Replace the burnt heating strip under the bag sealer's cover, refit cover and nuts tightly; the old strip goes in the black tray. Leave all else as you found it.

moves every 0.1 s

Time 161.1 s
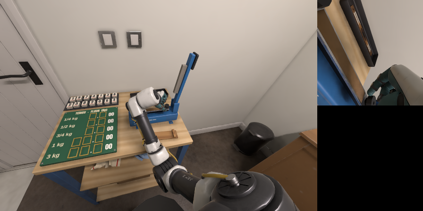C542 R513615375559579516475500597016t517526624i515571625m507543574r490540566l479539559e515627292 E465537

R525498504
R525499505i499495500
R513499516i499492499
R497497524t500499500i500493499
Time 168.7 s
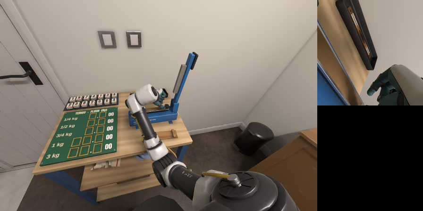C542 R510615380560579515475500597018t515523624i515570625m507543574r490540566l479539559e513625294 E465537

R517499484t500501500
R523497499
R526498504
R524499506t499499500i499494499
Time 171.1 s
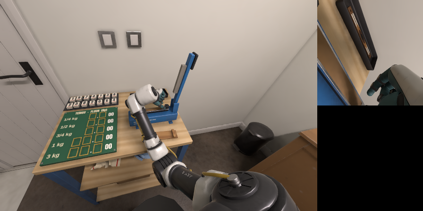C542 R510616380560579515475500597018t515523625i515569626m507543574r490540566l479539559e513625294 E465537

R517499484t501502500
R523497499t499499500
R526498504
R525499506
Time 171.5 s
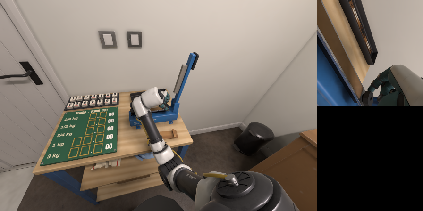C542 R517616377559579516475500597020t515525625i515576626m507543574r490540566l479539559e522628294 E465537

R512499518i500492499
R495497524500498500500i500494499
R482498512500492500500i500499500
R476499495500486500500
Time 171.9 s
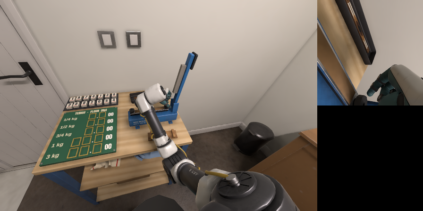C542 R517616383559579517472500596020t513522625i515568625m507543574r490540566l479539559e522625298 E465537

R473498487501482500500
R477497487501481500500t505505499i500501500
R492498485500482500500t507509499
R509499486500482500500t504509499
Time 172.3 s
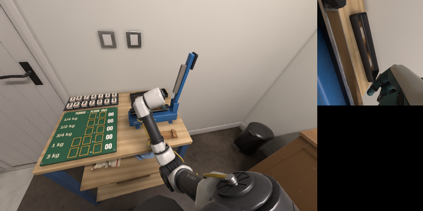C542 R510616380553579531449500586019t515523624i515570626m507543574r490540566l479539559e522629293 E465537

R518499494500482500500t501502500
R517498501500484501500t499499500
hold
R502498499500497500500
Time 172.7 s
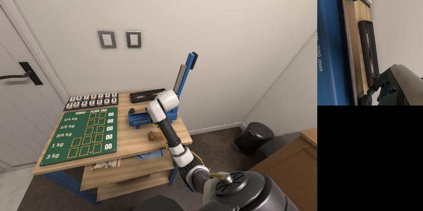C542 R515616379546579541434500575017t516525624i515570626m507543574r490540566l479539559e540629294 E465537

hold
Rt499500500
R500498499t499503500i500496500
Rt500504500i500495500
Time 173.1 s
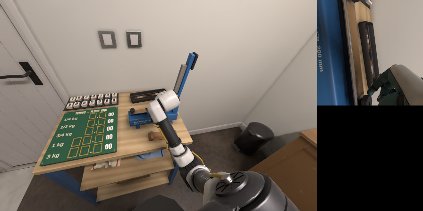C542 R515616379546579541433500574017t515525624i515569626m507543574r490540566l479539559e541629294 E465537

Rt500504500i500495500
Rt500504500i500494500
Rt500503499i500495498
Rt502518494i503480493m500500498r500500498l500500498
Rt503531487i506468485m500500497r500500497
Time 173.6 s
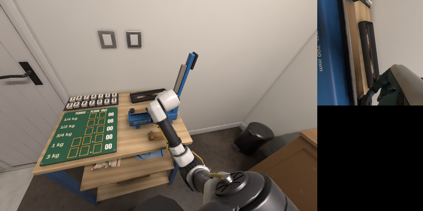C542 R515616379546579541433500574011t515528624i515565625m507544573r490540565l479539558e540629293 E465537

Rt504537483i507464482l501500497
Rt504536484m500500497r500500497
Ri507464482m500500497r500500497l501501498
R499497499500502500500m500500497l500500498
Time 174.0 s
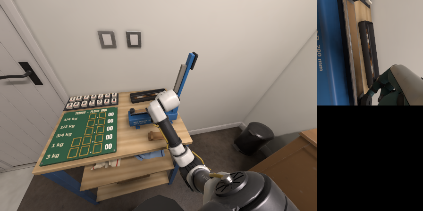C542 R515616379546579541433500574010t515530624i515564625m507544570r490540562l479539556e540629293 E465537

R499498499500508500500m500500497r500500497l500500498
R498498500500512500500
R498498500500515500500m500500497r500501497l500501498
R498498500500515500500
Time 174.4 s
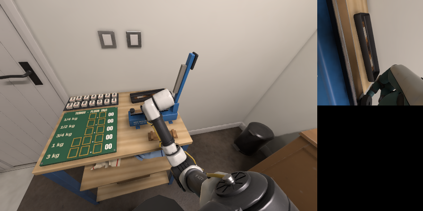C542 R515616379551579535444500583010t514529624i515564625m507544567r490540559l479540554e532629293 E465537

R499498500500516500500m500500497r500501498l500501498
R499498500500514500500
R499498499500511499500
R499497499500507499500t507536483m500501498r499501499l500501499
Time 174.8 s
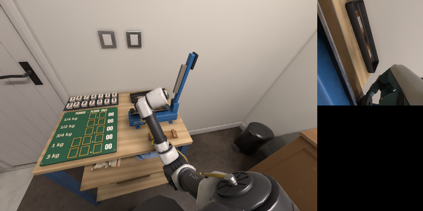C542 R515616379557579524461500592010t514529624i515564625m507544564r490541557l479541552e524628294 E465537

R499497499500505500500
R500498499500505500500
R499498499501506500500r500502499
R499498499500506499500
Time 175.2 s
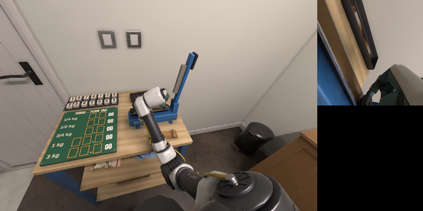C542 R515616379558579520467499595010t514529624i515564625m507545562r490542556l478542551e522628294 E465537

R499498499500505500500
R499498499500505500500
R499498499500505500500
R499498499500506500500
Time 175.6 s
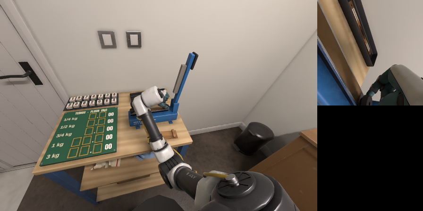C542 R515616379559579516473500596010t514529624i515564625m507545562r490543556l478542551e519627295 E465537

R500497499500506500500
R500497499500506500500
R500498499500505500500
R499498499500505499500
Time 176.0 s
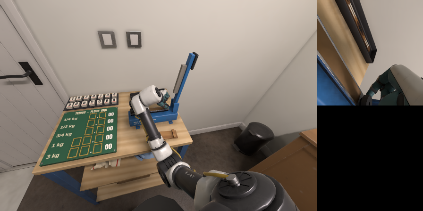C542 R515616379560579513480500598010t514529624i516564625m507545562r490543556l478542551e518626295 E465537

R499498499500506500500
R499498499500506500500
R499497499500506500500
R499497499500506500500
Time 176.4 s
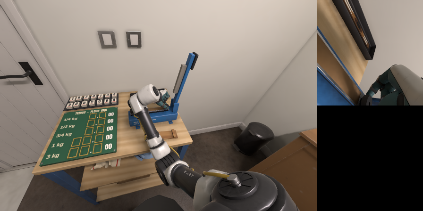C542 R515616380561579508488500599010t514529624i516564625m507545562r490543556l478542551e516625296 E465537

R500498499500505500500
R500498499500505500500t508537483
R500497499500506499500
R499497499500506499500
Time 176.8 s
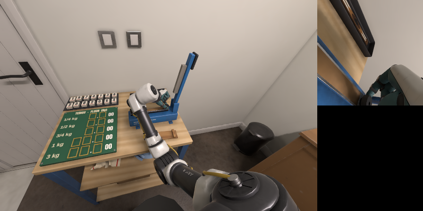C542 R515616380562579504494499600011t514529624i516564625m507545562r490543556l478542551e515624297 E465537

R499498499500506500500
R500498499500507500500t508537482i506466483
R500498500500511500500
R500498500499514500500
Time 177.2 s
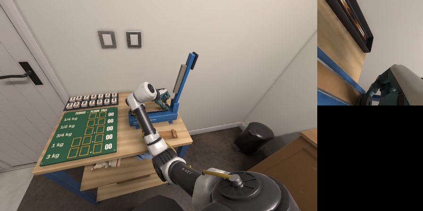C542 R515616380562579497506499600011t514529624i516564625m507545562r490543556l478542551e513622299 E465537

R500498500500516500500
R500498500500516500500
R500498500500516500500
R500497500499514500500t510537482
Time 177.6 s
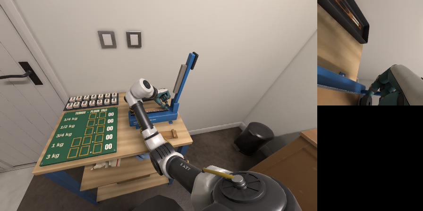C542 R515616380560579485526499597011t513529624i517563625m507545562r490543556l478542551e510618303 E465537

R500498498500497500500
hold
hold
hold
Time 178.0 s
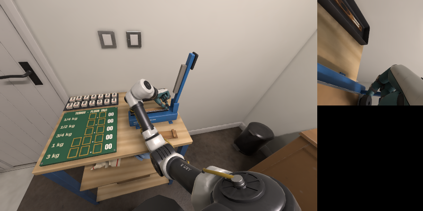C542 R515616380560579488520499598011t515529624i517563625m507545562r490543556l478542551e510619302 E465537

hold
Rt506528489i503475490
Rt502508498i501492498
Rt500499500i501501500
Rt501497500i502503500
Rt501494500i500505500m500500501
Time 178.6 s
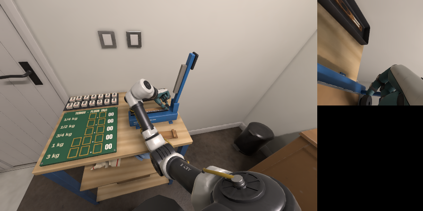C542 R515616380560579488521499598015t514526624i517566625m507545562r490543556l478542551e510619302 E465537

Rt501494500i499507500m500499505r500500503l500500503
Rt500496500i498506500m500498507r500499504l500499504
Rt500499500i499502500m500498508r500498507l501498506
R499498499500498500500t500501500i499499500m499500506r500499504l500499503
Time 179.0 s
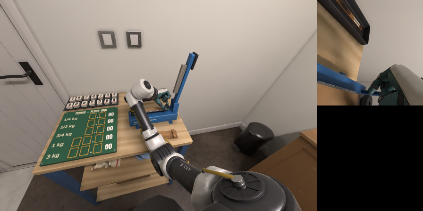C542 R515616380560579488521500598021t515521624i515572625m507543570r490541562l478540556e510619302 E465537

R499498498500492500500m499501505r500500503
R498498496500485500500r500500502l500500502
R499497495500481500500r500500502
R499497496500480500500
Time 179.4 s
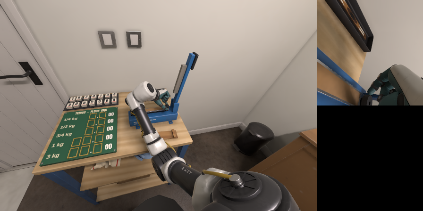C542 R515616379561579499501500600020t515522624i515571625m506543574r490542564l478540558e512622299 E465537

R500498497500480500500r500499501
R500499497500480500500r500499501l501499501
R500499496500481500500
R500498496500481500500r500499501
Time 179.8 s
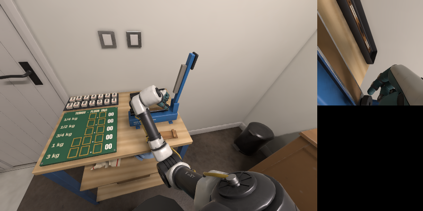C542 R515616379560579514478500597020t515522624i515571625m506543574r490541565l479539559e518626295 E465537

R501498496500480500500
R501498497500480500500
R501499497500480500500
R501498497500481500500
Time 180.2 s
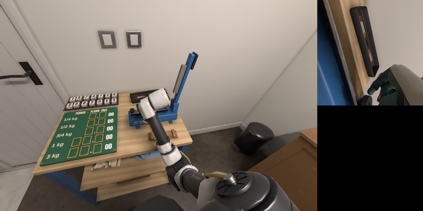C542 R515616379553579531449500586020t515522624i515571625m506543574r490540566l479539559e527629293 E465537

R501498497500481500500
R501498497500482500500
R501498497500489500500
R500498498
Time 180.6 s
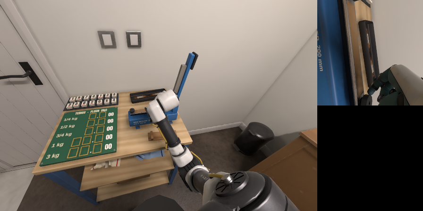C542 R515616379546579541434500575020t515522624i515571625m506543574r490540566l479539559e539629293 E465537

hold
hold
hold
R500498498500499501500t500504500i500496500
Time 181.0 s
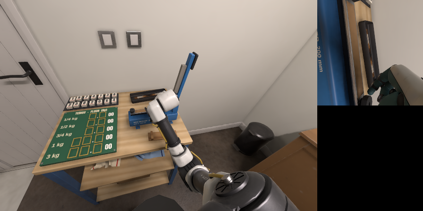C542 R515616379546579541434500575020t515522624i515571625m506543574r490540566l479539559e539629293 E465537

hold
Rt500504500i500496500
R500498499t500503500i500496500
Rt500503500i500496500
Rt500503500i500495500
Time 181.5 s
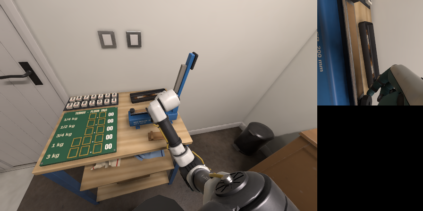C542 R515616379545579541433500574014t515527624i515567625m506544574r490540566l479539559e541629294 E465537

Rt500506499i501493499
Rt502520494i503479493m500500498r500501498l500501498
Rt504533486i506467485m500500497r500500497l501500497
Rt504536483i507465482m500500497
Rt503537483i507464482m500500497r500500497l501500498
R499498499501503500500m500500497r500500497l500500498
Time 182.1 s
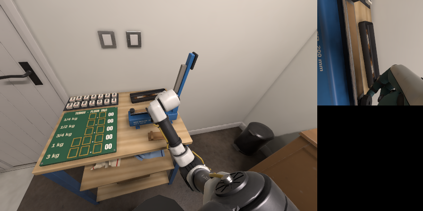C542 R515616379545579541433500574010t516530624i515565625m506544571r490540563l479539556e541629294 E465537

R498498500501509500500m500500497l500500498
R498498500500514499500m500500497r500500497l500500498
R498498500500515499500
R498498500500515499500t505537483m500500497r500501497l500501498
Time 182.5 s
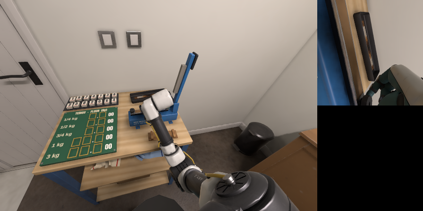C542 R515616379552579533447500585010t514529624i516564625m506544567r490540559l479539554e531629293 E465537

R499498500500516500500
R499497500500516500500m500500497l500501498
R499497500500516500500t508538482m500501498r500501498
R500498498500500500500
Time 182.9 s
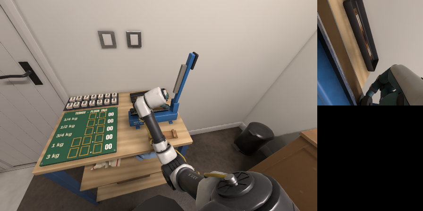C542 R515616379557579522465500594010t511528624i516563624m506544564r490541557l478541552e523628294 E465537

hold
Rt510538482i505467484m500501499r499502499l500501499
hold
Rt510539482
hold
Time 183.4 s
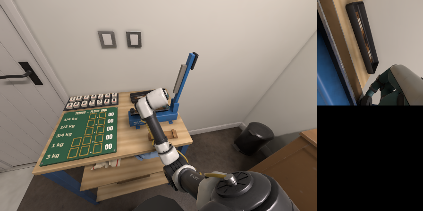C542 R515616379555579526459499591011t513529624i517563625m506546563r490543556l478542551e525628293 E465537

R500498498500503499500
R500498499499506499500
R500498499499508499500
R500497498499509499500
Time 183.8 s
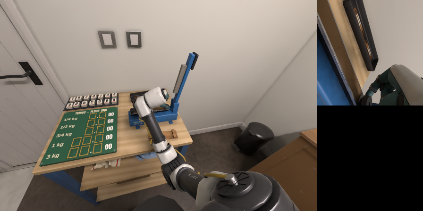C542 R515616379557579522464500593011t512529624i517563625m506546563r490543556l478542551e523628294 E465537

R500497498500508499500t511539481i505467484
R500498498500497500500
hold
hold
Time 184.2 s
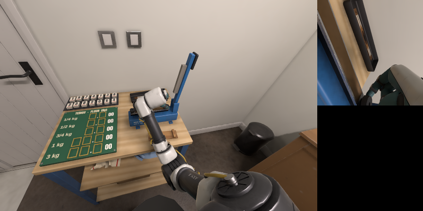C542 R515616379557579523463500593011t513529624i516563625m506546562r490543556l478542551e523628294 E465537

R500498499500501500500
hold
Rt506521493i503482494
R500497499t500501500i500500501
Rt500498500i500502500
R500496499t500496500i499504500
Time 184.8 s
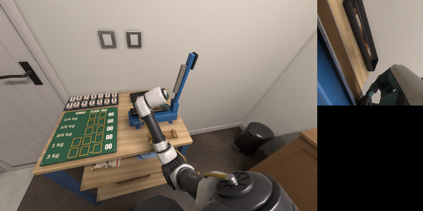C542 R515616379557579523463500593013t513527625i516565625m506546562r490543556l478542551e523628294 E465537

R500493498t501489499i499510499m500499503r500499502l500499501
R500487498t502476499i500526500m500498507r501497503l501497503
R499484498501500501500t502479500i500522501m500498507r500499505l501498505
R498483497501499504500t501487500i500513500m500499507r500499504
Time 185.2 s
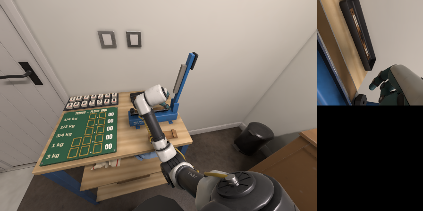C542 R515612379557579523464499593043t515507624i515587626m506544568r490541559l479539553e521626296 E465537

R496482494503498508500t500497500m500500505r499501505
R493479490504498512500m500500504r500499505l500501503
R489478486505498515500
R485476482506497517500r500499503l500500502
